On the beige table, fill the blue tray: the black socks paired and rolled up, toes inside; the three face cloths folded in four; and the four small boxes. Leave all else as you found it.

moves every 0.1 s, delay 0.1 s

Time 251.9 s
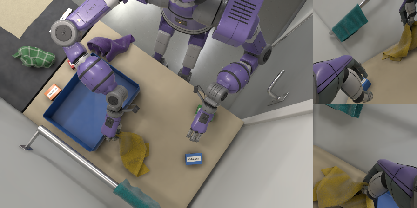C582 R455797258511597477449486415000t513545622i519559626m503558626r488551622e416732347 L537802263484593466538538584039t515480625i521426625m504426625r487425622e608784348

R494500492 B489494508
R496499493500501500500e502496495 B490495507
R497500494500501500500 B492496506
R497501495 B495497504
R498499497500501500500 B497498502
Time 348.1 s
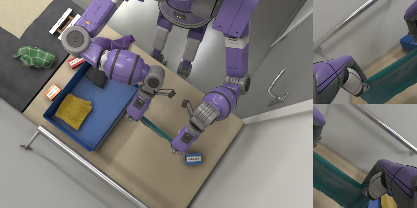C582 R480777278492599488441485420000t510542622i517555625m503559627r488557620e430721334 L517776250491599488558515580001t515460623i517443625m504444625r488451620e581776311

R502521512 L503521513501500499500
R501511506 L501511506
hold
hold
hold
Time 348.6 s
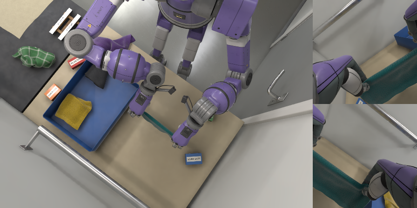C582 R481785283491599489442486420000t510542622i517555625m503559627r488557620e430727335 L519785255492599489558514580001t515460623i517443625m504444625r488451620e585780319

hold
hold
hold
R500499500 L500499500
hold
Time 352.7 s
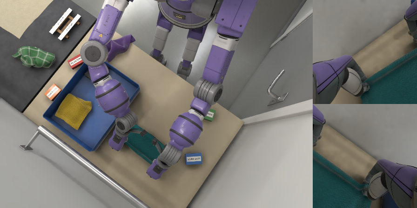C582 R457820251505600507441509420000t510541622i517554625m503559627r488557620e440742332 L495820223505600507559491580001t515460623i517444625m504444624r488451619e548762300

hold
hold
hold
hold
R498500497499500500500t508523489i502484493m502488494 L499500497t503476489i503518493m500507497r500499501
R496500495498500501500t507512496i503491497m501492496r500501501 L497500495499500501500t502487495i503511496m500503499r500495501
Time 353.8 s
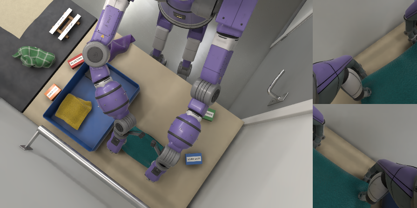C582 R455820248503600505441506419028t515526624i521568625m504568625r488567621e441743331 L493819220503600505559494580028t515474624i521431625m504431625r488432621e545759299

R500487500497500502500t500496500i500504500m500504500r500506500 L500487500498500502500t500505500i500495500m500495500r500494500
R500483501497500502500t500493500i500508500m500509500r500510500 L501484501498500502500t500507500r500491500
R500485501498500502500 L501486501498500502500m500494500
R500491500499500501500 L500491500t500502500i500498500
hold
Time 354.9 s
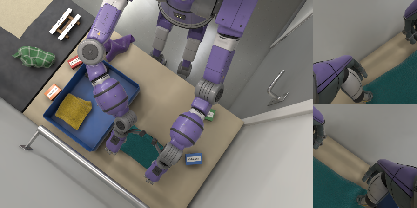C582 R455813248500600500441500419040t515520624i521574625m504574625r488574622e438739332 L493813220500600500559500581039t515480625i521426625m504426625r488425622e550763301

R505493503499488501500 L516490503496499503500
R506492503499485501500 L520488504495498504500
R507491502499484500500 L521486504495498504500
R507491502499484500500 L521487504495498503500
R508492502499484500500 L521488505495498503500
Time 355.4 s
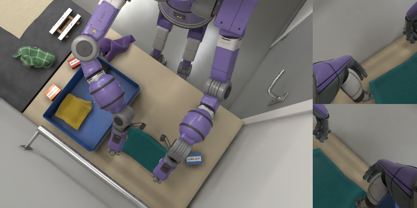C582 R458809249499600498461498408054t515512624i521581625m504581625r488581622e432736335 L502807221495600492556510582039t515480625i521426625m504426625r488425622e561771304

R508494502500484500500 L519490506495498503500
R508495501500484500500 L516492505496499503500
R509496500500485500500e497493501 L512494504497499503500
R510498500500485500500e499493500 L511495504497499502500
R510498499500484500500 L511496505497500502500
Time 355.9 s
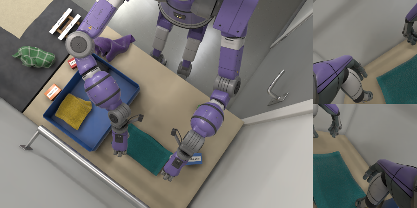C582 R463806249500600497490497401054t515512624i521581625m504581625r488581622e429733337 L511801223489598483553520582039t515480625i521426625m504426625r488425622e572776310

R510499499500484500500 L511496505498500502500
R510499499500484500500 L511497505498499502500
R510499499501484500500 L510497505497499502500
R510500499501484500500 L510497506497499501500
R510500499500484500500 L511497506497499501500
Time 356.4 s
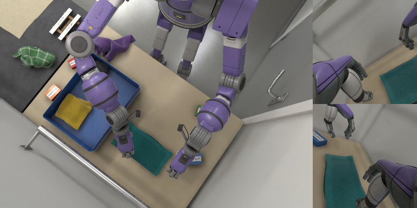C582 R468805249500600497520497402054t515512624i521581625m504581625r488581622e429731336 L516799226486596478551526582039t515480625i521426625m504426625r488425622e578779314

R510499499500484500500 L511497506497499502500
R511499499500484500500 L511497506497500502500
R511501499500483500500 L511497507497500502500
R511503498500484500500 L511497508498499502500
R511506498500484500500 L511498508498499502500
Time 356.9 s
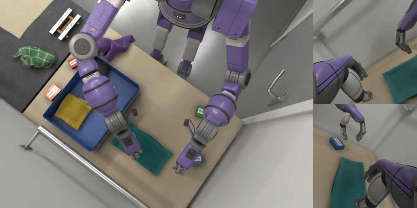C582 R474805248501600498548498412054t515512624i521581625m504581625r488581622e432734334 L522797229483595472550533581039t515480625i521426625m504426625r488425622e584781320

R512507498500484501500 L511498509497499502500
R513509497500484501500 L511498511497499502500
R514511497500483500500 L511498512497499501500
R514512497500484500500 L511498511497500501500
R511509497500488500500 L509499509498500501500
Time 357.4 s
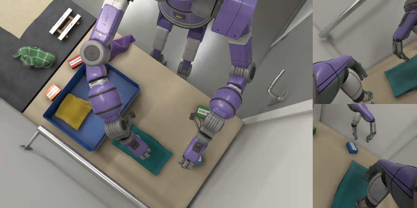C582 R481809247502600499572498431054t515512624i521581625m504581625r488581622e442742331 L528796234481592467547538580039t515480625i521426625m504426625r488425622e591784327

R507506498500492501500 L506500506
hold
R500501500499499500500 L500500501500500500500
hold
R500500500500500500500
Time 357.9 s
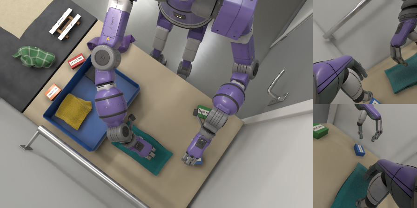C582 R484812246502600499581498441054t515512624i521581625m504581625r488581622e450744328 L531796237480591465546540579039t515480625i521426625m504426625r488425622e594784330

hold
hold
R499504500
R499509501
R499513501
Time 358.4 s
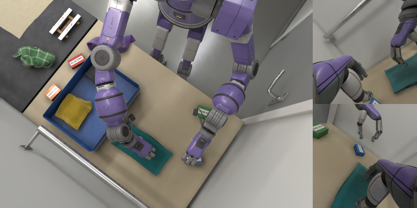C582 R484812246502600499581498441054t515512624i521581625m504581625r488581622e450745328 L531795237480591465546540579039t515480625i521426625m504426625r488425622e594784330

R499514500
R499516500
R499515500
R499512500
R499508501
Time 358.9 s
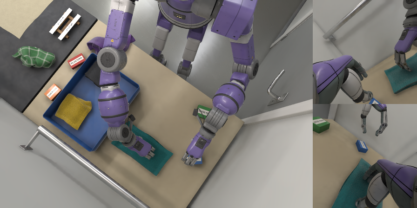C582 R483820246502600499581498441054t515512624i521581625m504581625r488581622e456748328 L531795237480591465546540579039t515480625i521426625m504426625r488425622e594784330

hold
hold
R499502500
Rm500500501
hold
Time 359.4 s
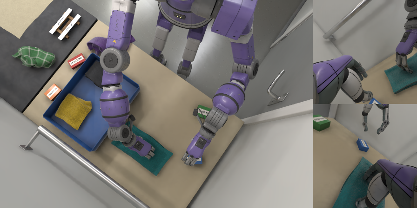C582 R483822247502600499581498441054t515512624i521581625m504582625r488581622e458749328 L531795237480591465546540579039t515480625i521426625m504426625r488425622e594784330

Rt500503500i500497500m500498500r500498500
Rt500506500m500499500r500495500
Rt500514498i499493499m500496499
Rt501523496i499489499m500494499r500496500
Rt502525494i499486498m500492498r500497500
Rt502520495i500487498m500492499r500495500
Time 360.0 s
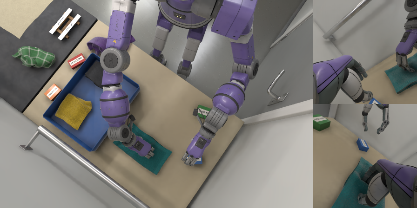C582 R483822247502600499581498441031t516528622i520573624m504577624r488576622e458749328 L531796237480591465546540579039t515480625i521426625m504426625r488425622e594784330

Rt501509498m500493500r500493500
Rt500500501i500495499r500493500
Rt499498502i500496500m500496500r500494500
Rt499497502i500497500m500497500r500495500
R500501500500500499500t500501501i500496500m500497500
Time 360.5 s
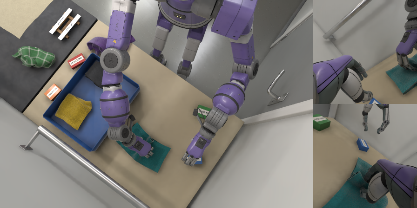C582 R483822247502600499581498441014t516538621i520565624m504568624r488567622e458749328 L531795237480591465546540579039t515480625i521426625m504426625r488425622e594784330

Rt500508498i500493499m500495500r500497500
Rt501512496i500491498m500494499r500497500
R499501500499500500500t502517493i500487496m501492498r500497500
Rt502517493i500487496m501492498r500497500
Rt502517492i499486495r500497500
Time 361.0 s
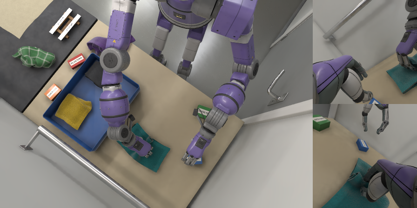C582 R483822246503600498581496441006t516541621i521562624m504563624r488563622e458749328 L531795237480591465546540579039t515480625i521426625m504426625r488425622e594784330

R500501501500500499500t502518492i499485495m500494498
Rm500493498r500498500
R500501500499500499500t502518492i500484495
R500501500499500499500t502519492m500492498r500498500
Rt502520491i499483494m500492497r500498500
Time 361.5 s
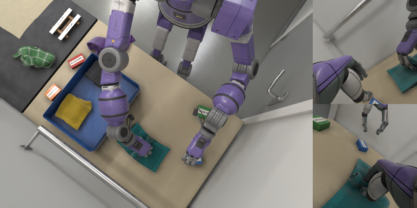C582 R483822246504600497581495441005t517542621i521562625m504562625r488560622e457750328 L531795237480591465546540579039t515480625i521426625m504426625r488425622e594784330

Rr500497500
Rm500492497
Ri500482494
hold
Rt502521491m501492497
Rt502522490m501491496
Ri498482493r500499500
Rr500498500
R500499501
R500496501i499481493
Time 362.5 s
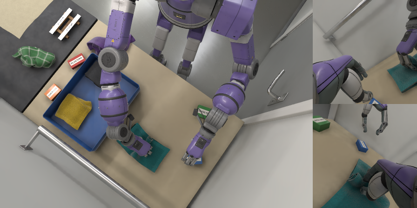C582 R483822246505600496581494441005t517542622i521562625m504561625r488557622e456750329 L531795237480591465546540579039t515480625i521426625m504426625r488425622e594784330

R500493500
R500490499e491493500
R500489500
R500489500
R500490500
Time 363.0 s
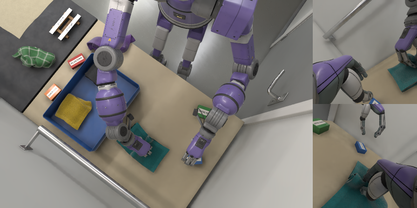C582 R483818247504600497581495441005t517542622i522562626m504561625r488556622e451748329 L531796237480591465546540579039t515480625i521426625m504426625r488425622e594784330

R500490500m500490496
R501492500
R500493500t502523489
R500490501
R500483501
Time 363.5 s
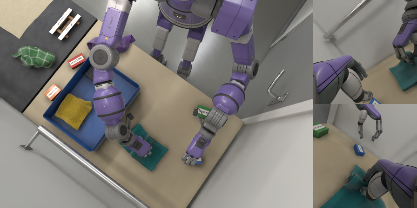C582 R483813247504600497581494441005t517542622i522562626m504561625r488555622e448746329 L531795237480591465546540579039t515480625i521426625m504426625r488425622e594784330

R500475502501500501500
R500469502
R501466502e486478500
R500467502e487478501
R500467502
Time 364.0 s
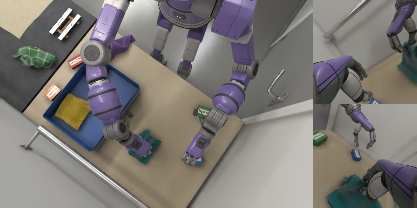C582 R483799247503600497581496441005t517542622i522561626m504561625r488555622e441738330 L531795237480591465546540579039t515480625i521426625m504426625r488425622e594784330

R500468502
R500475502
R500484501501500500500
R500492501
hold
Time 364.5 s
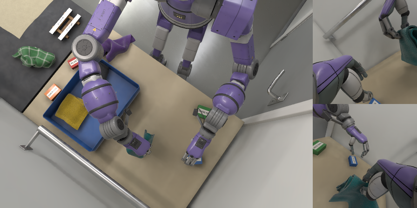C582 R483785248503600498581496441005t517542622i522561626m504561625r488555622e437730331 L531795237480591465546540579039t515480625i521426625m504426625r488425622e594784330

hold
L500500500
hold
hold
hold
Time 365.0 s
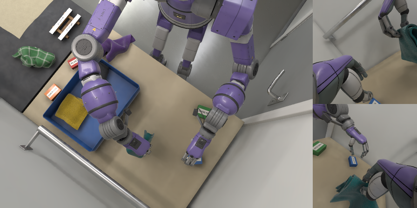C582 R483784249503600498581496441005t517542622i522561626m504561625r488555622e437729331 L531796237480591465546540579039t515480625i521426625m504426625r488425622e594784330

hold
hold
hold
hold
hold
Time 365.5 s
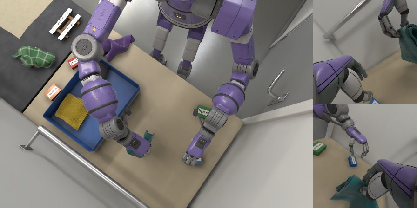C582 R483784249503600498581496441005t517542622i522561626m504561625r488555622e437729331 L531796237480591465546540579039t515480625i521426625m504426625r488425622e594784330

hold
hold
hold
hold
hold
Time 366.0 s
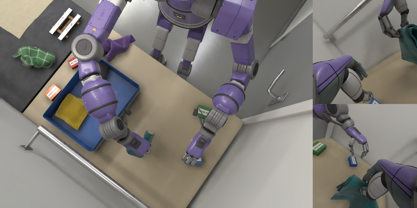C582 R483784249503600498581496441005t517542622i522561626m504561625r488555622e437729331 L531796237480591465546540579039t515480625i521426625m504426625r488425622e594784330

hold
hold
hold
hold
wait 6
R500498500
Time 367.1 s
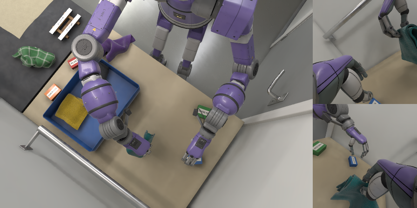C582 R483784249503600498581496441005t517542622i522561626m504561625r488555622e437729331 L531796237480591465546540579039t515480625i521426625m504426625r488425622e594784330

R498492503500503500500
R494483508500506500500
R490475512500509500500e477478513
R489470515500512500500
R488473516500514500500
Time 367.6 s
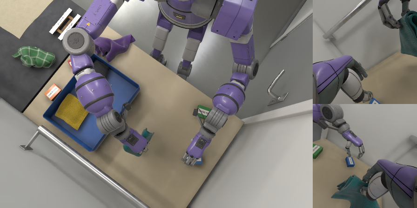C582 R480776252503600498574496433005t516541622i522561626m504561625r488555622e430724334 L531796237480591465546540579039t515480625i521426625m504426625r488425622e594784330

R487478517500515500500i498481493
R486487517500515500500
R487493517500515500500
R487496517501515499500m501490496r500499500
R487497516501514499500
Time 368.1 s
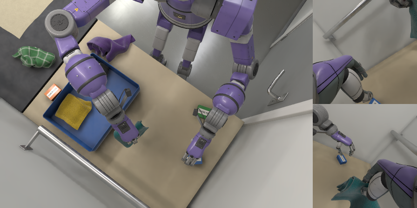C582 R473768261502600496552496415005t514541622i520561626m504561625r488555622e419713344 L531796237480591465546540579039t515480625i521426625m504426625r488425622e594784330

R486499516501515500500e489490515
R486499516500515500500t505524489e490489515
R486499517500515500500
R486499517501515500500
R486498517501516500500i500481493
